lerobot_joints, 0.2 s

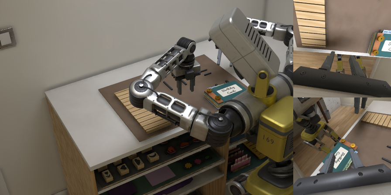R joints 100 60 -94 87 -33 97 -89, 391 -218 157, -42 66 -62, 85 53 0, 45. L joints 103 24 -80 105 105 -102 -117, 374 48 149, 0 0 -100, -35 -94 0, 45. Torso joints 298. Base. Camera -652 1076 1172, 63 -50 -59, -65 -76 -5
{"right_j1.pos": 100.1, "right_j2.pos": 59.9, "right_j3.pos": -93.9, "right_j4.pos": 87.1, "right_j5.pos": -33.5, "right_j6.pos": 97.0, "right_j7.pos": -89.0, "right_grip.pos": 41, "left_j1.pos": 102.5, "left_j2.pos": 23.9, "left_j3.pos": -79.9, "left_j4.pos": 104.9, "left_j5.pos": 105.0, "left_j6.pos": -101.5, "left_j7.pos": -117.0, "left_grip.pos": 41, "t1.pos": 298.1, "forward.pos": 0.0, "left.pos": 0.0, "turn_left.pos": 0.0}

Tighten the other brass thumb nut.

{"done": true}
